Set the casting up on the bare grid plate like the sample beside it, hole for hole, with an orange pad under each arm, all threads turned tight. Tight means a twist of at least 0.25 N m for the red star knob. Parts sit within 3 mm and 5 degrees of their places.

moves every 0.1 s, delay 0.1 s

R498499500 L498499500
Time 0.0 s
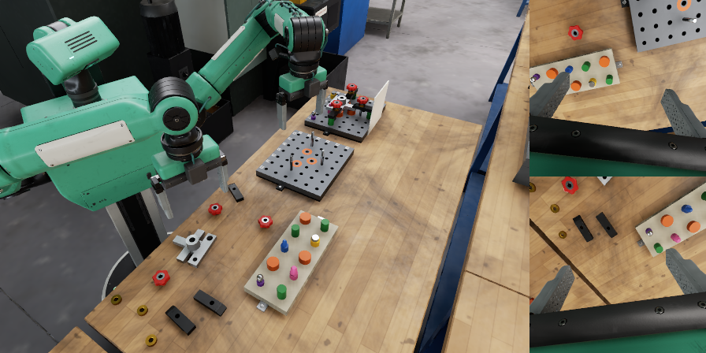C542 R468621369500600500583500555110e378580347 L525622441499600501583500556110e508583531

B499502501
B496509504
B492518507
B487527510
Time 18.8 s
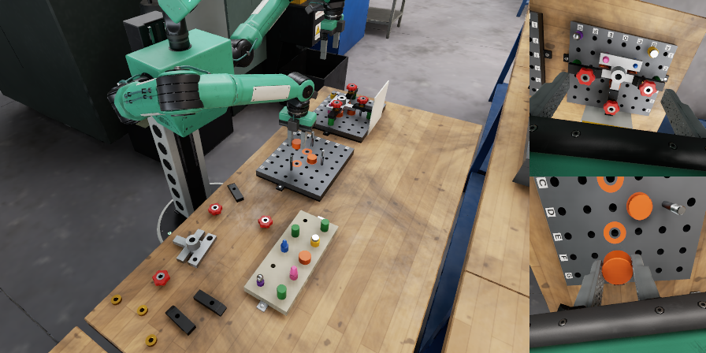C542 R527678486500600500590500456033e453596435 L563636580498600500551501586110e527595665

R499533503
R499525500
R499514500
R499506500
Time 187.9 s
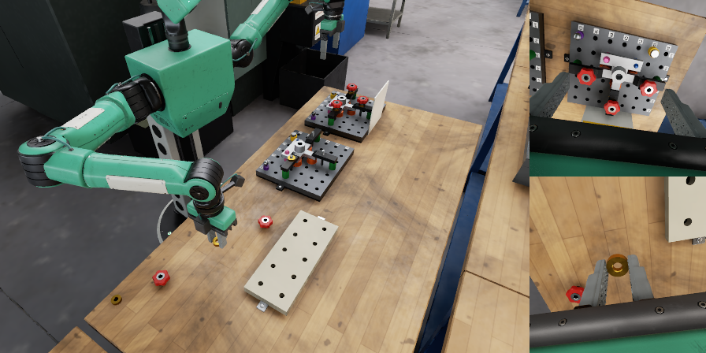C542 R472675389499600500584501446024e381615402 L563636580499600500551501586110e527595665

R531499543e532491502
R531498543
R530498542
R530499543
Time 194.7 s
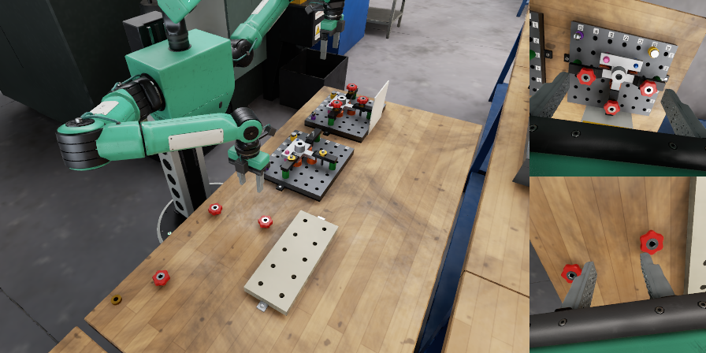C542 R484674431500600500584500445052e393609403 L563636580498600500551501586110e527595665

R458500465e451512496
R459499465e454511499
R459499464e454513501
R459500464e455514503
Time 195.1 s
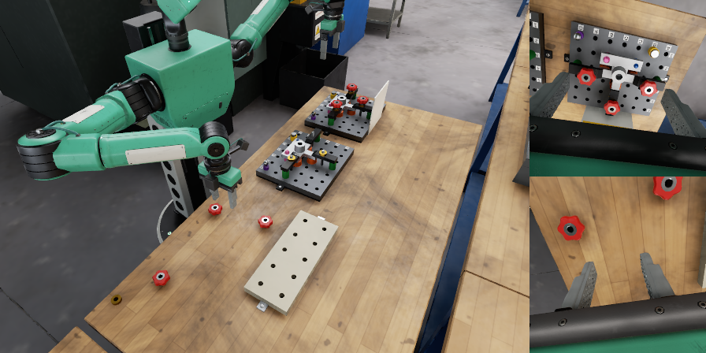C542 R466674415500600500584500445052e371615403 L563636580498600500551501586110e527595665

R458500465500500500500e457513506
R458499465
R459499465
R460499465
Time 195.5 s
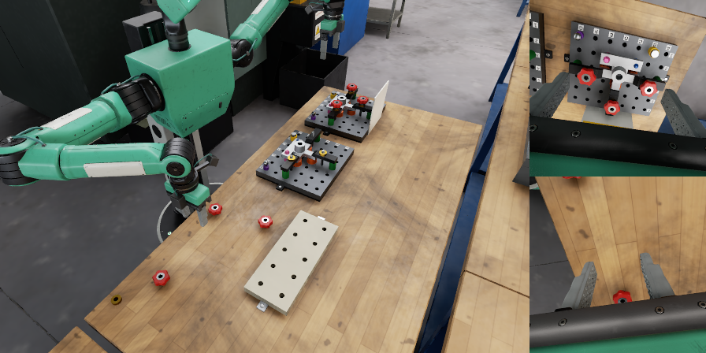C542 R447674400500600500584500445052e352621407 L563636580499600500551501586110e527595665

R459501464
R459502465
R459503466
R460506466
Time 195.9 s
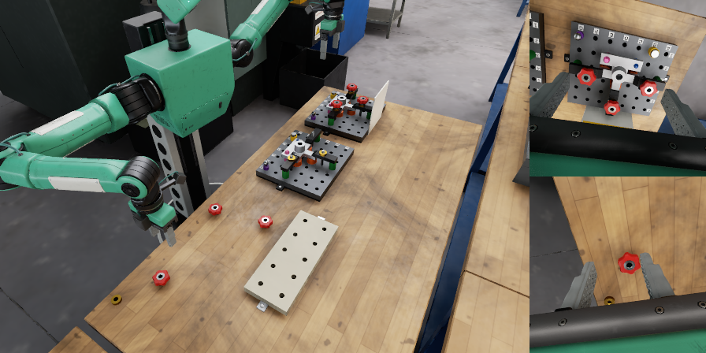C542 R428675385500600501584500445052e339629413 L563636580499600500551501586110e527595665

R460510465
R462515466
R464521468
R468528473
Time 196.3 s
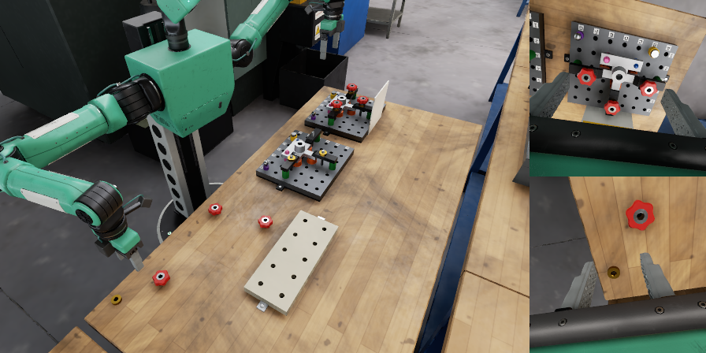C542 R411681370500600501584501445052e331634418 L563636580499600500551501586110e527595665

R474535478
R483535486
R491529494
R497518498
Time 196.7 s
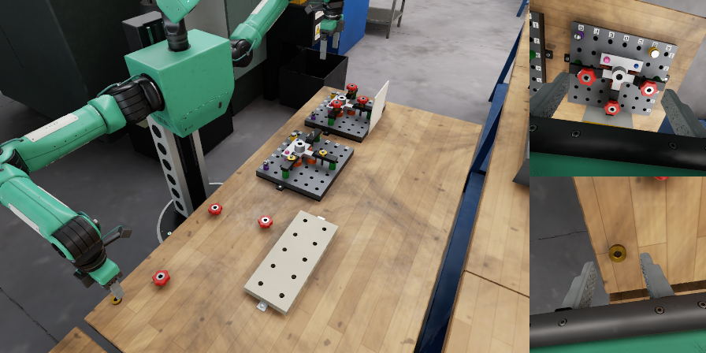C542 R401696362499600501584501445052e328637419 L563636580499600500551501586110e527595665

R499506500
hold
hold
R500499501
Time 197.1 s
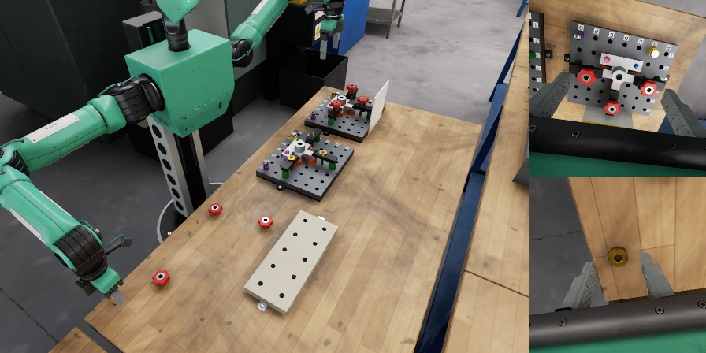C542 R400699362499600500584501445052e328637420 L563636580499600500551501586110e527595665

hold
hold
R501499502
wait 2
R500499501
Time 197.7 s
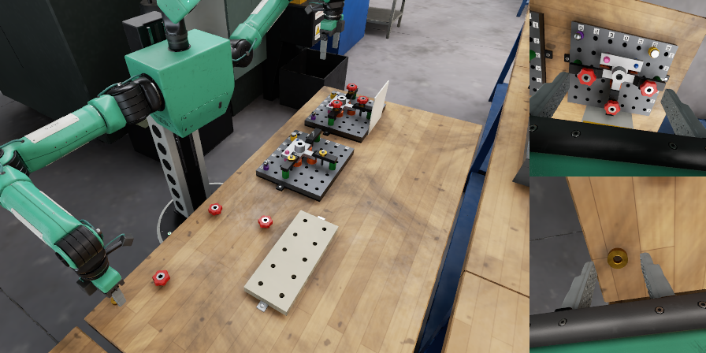C542 R401699362499600500584501445052e328637419 L563636580499600500551501586110e527595665

hold
R500500501
R499505501
R499509501500501500486
R499508500
R500505500
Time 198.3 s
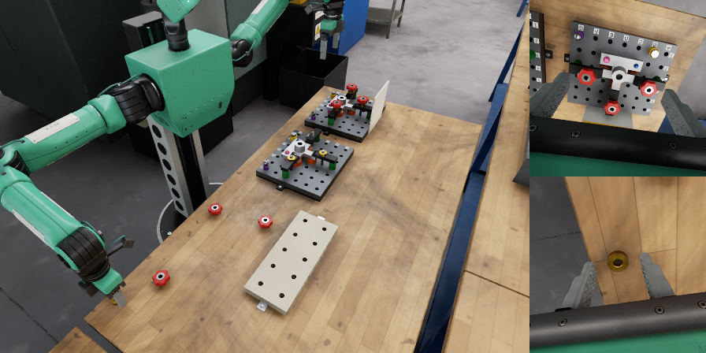C542 R401702362499600500583501445038e329637419 L563636580499600500551501586110e527595665

R500503501
R500502501
R499501501
hold
